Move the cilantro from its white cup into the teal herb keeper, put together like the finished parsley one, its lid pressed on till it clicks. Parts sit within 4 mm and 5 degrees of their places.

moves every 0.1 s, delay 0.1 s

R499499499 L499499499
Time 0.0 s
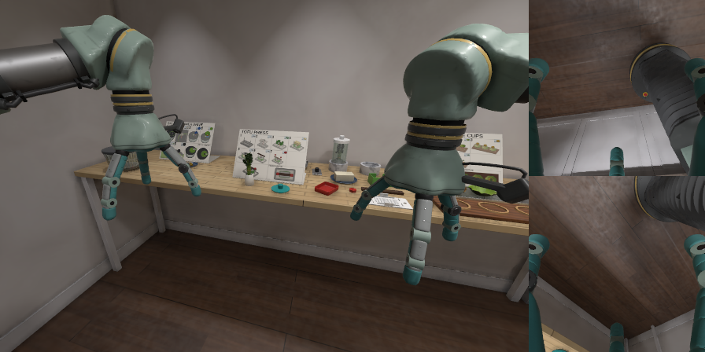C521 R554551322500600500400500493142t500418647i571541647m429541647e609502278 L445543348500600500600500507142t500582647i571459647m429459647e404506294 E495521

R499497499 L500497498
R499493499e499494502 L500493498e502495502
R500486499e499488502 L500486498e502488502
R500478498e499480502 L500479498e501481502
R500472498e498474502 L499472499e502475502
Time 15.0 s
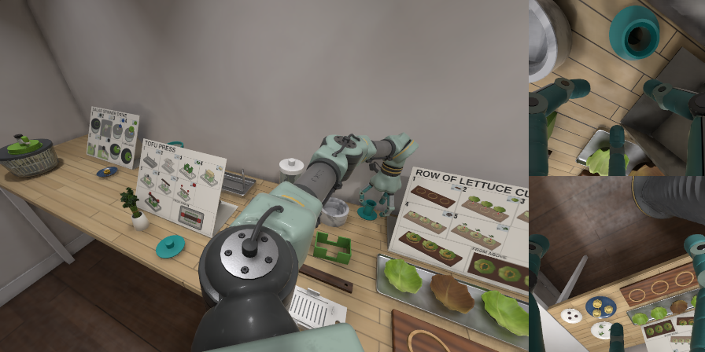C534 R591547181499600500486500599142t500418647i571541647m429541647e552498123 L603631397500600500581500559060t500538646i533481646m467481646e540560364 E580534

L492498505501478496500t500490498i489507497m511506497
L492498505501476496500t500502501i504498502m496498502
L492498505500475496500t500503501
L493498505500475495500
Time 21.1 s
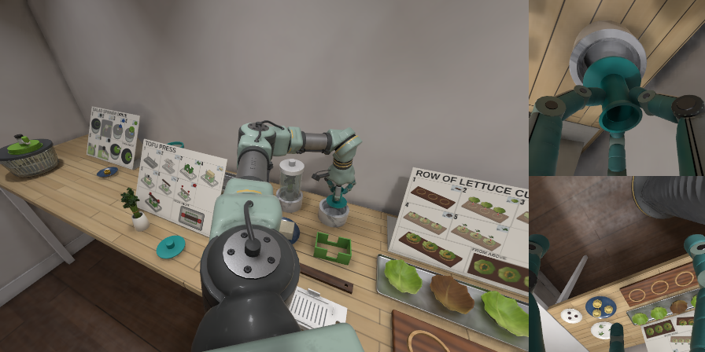C534 R592548181499600500486500599142t500418647i571541647m429541647e553498123 L571625409516597519439495579028t500523646i518489645m481489646e494557378 E580534

hold
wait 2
L499497499i484510492
L498496498
hold
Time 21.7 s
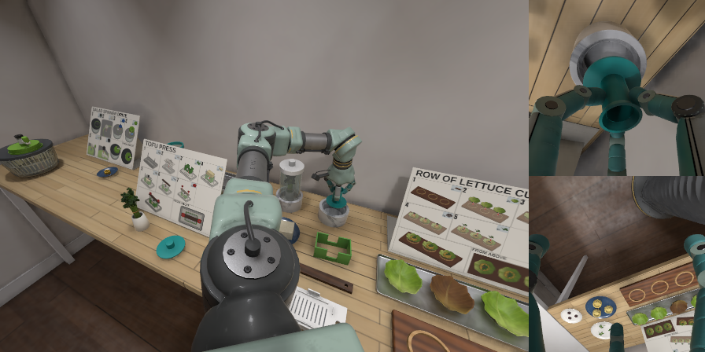C534 R592548181500600500486500599142t500418647i571541647m429541647e553498123 L571625409516597519439495579028t500523646i519489646m481489646e494557378 E580534

hold
hold
L499507499498500502500
L500517500497500505500
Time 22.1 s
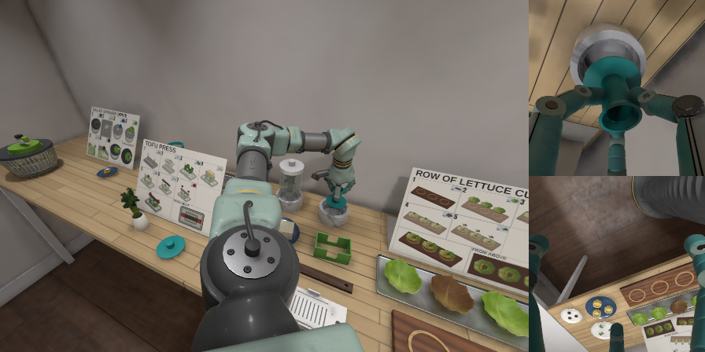C534 R592548181499600500486500599142t500418647i571541647m429541647e553498123 L570625409516597519439495579028t500523646i519489646m481489646e494557378 E580534

L500526500497500505500
L500531499
L499532499
L499531499
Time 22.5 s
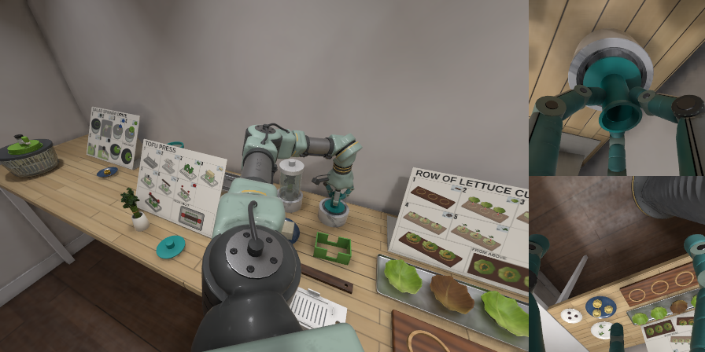C534 R592548181499600500486500599142t500418647i571541647m429541647e553498123 L570634409512598516439494579028t500523646i519489646m481489646e498559377 E580534

L499526499
L499520499
L499512498
hold
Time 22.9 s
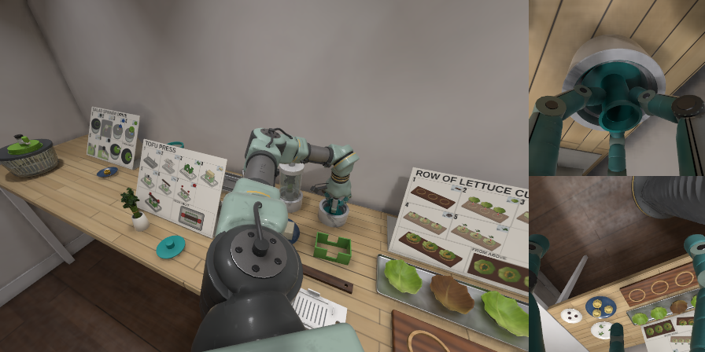C534 R592548181500600500486500599142t500418647i571541647m429541647e553498123 L570641409512598516439494579028t500523646i519489646m481489646e500562377 E580534

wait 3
Lt500488495i488508494m512510494
Lt500496498i496503498m504503498
Lt500501500i501500500m499500500
Lt500502500i502499500m498499500
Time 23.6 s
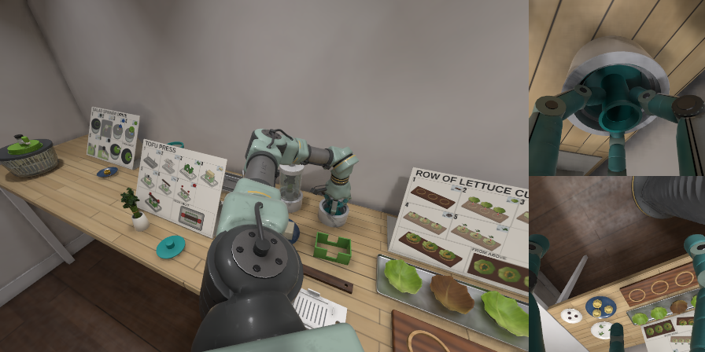C534 R592548181499600500486500599142t500418647i571541647m429541647e553498123 L570642409512598516439494579031t500525646i520489646m479488646e500562377 E580534

Lt500503500i502498500m498499500
Lt500504500i503498500m497498500
Lt500507500i508495500m494496500
Li510494500m494496500
Li510494501
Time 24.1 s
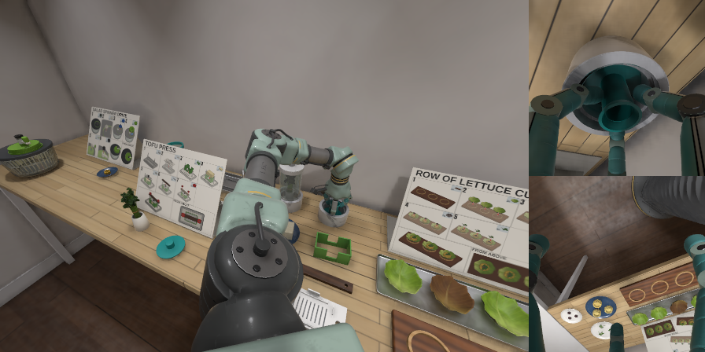C534 R592548181499600500486500599142t500418647i571541647m429541647e553498123 L570642409512598516439494579041t500531646i523487645m475486646e500562377 E580534

Li509494501
L499498498i509495502
L499488498i509495502
L499477497i509495502
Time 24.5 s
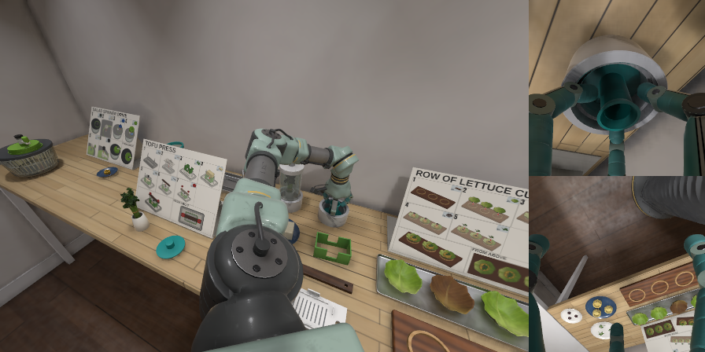C534 R592548181499600500486500599142t500418647i571541647m429541647e553498123 L570641409512598516439494579049t500533646i528483646m472484646e500562377 E580534

L499466498i508496502
L497460497i500501500
L491462488499500501500i495503499
L482468477
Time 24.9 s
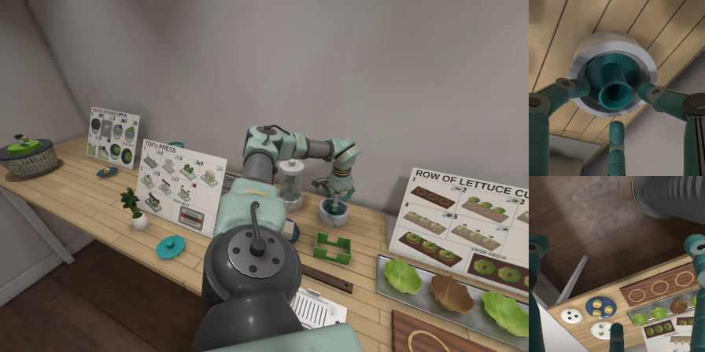C534 R592548181499600500486500599142t500418647i571541647m429541647e553498123 L570631408512598516439494579052t500533646i533481647m472484646e497559377 E580534

L470474464497500502500
L459478456496500502500i498501500
L450482452496500503500e451496495
Re501501503 L444484452495500503500e447499492
